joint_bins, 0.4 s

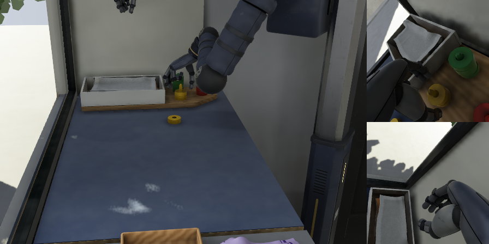R joints 93 -17 -84 49 57 -77 61, 623 195 1293, 0 0 -100, 99 13 0, 20, tips 15 29 124, 21 64 125, 4 65 125, -13 65 121, -28 66 109. L joints 21 20 -55 110 -8 -98 78, 453 97 1010, 0 0 -100, -90 -43 0, 64, tips 15 -7 125, 24 -86 125, 7 -86 126, -10 -41 66, -21 -39 60. Torso joints 936. Base. Camera -416 1414 1544, 50 -77 -40, -84 -55 1

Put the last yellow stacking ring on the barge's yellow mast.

128 127 128 127 128 128 128 53 128 128 128 128 128 128 128 128 128 128 128 128 128 128 128 129 134 136 149 133 112 120 171 128 128 128 128 128 128 128 128 128 128 128 128 128 128 128 128 128 128 128
